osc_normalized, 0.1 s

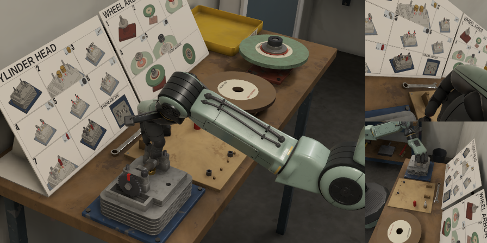R 666 159 112, 6 -3 -100, 89 -45 7, 5, tips 22 39 128, 24 74 131, 8 52 90, -13 48 80. Camera -165 904 918, 59 -60 -55, -69 -72 5

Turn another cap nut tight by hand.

[0.008, -0.030, 0.010, 0.000, 0.000, -0.001, 0.91, 0.000, 0.000, 0.000, 0.000, 0.000, 0.000, 0.000, 0.000, 0.000, 0.000, 0.000, 0.000]
